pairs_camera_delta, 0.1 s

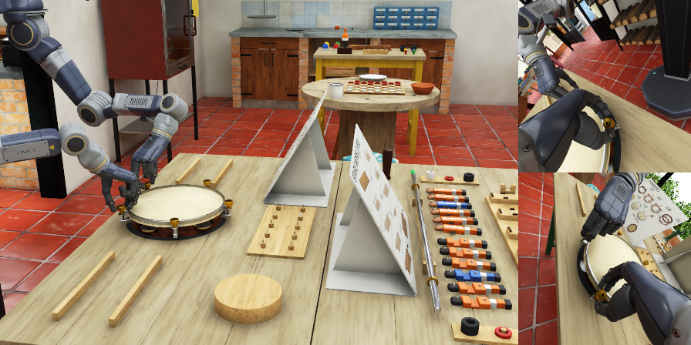R -368 87 1534, 1 95 32, 77 -21 60, 26, tips 15 26 125, 24 67 125, 6 67 125, -10 41 63, -22 40 57. L -332 29 1696, 1 94 33, 62 -27 74, 26, tips 15 -26 124, 24 -67 125, 7 -67 126, -10 -40 63, -22 -39 56. Base. Camera 654, -1 -94 -33

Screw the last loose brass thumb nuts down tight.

R: position x=+1 y=-1 z=+0 rotation rx=+0.4 ry=-24.9 rz=-8.2 grip=-1 thumb thumb_x=+0 thumb_y=+0 thumb_z=+0 index index_x=+0 index_y=+0 index_z=+0 middle middle_x=+0 middle_y=+0 middle_z=+0 ring ring_x=+0 ring_y=+0 ring_z=+2 little little_x=+0 little_y=+0 little_z=+1 | L: position x=-1 y=+0 z=+0 rotation rx=-0.3 ry=-24.6 rz=-8.5 thumb thumb_x=+0 thumb_y=+0 thumb_z=+0 index index_x=+0 index_y=+0 index_z=+0 middle middle_x=+0 middle_y=+0 middle_z=+0 ring ring_x=+0 ring_y=-1 ring_z=+2 little little_x=+1 little_y=+0 little_z=+2 | base forward=+0 left=+0 turn_left=+0.0
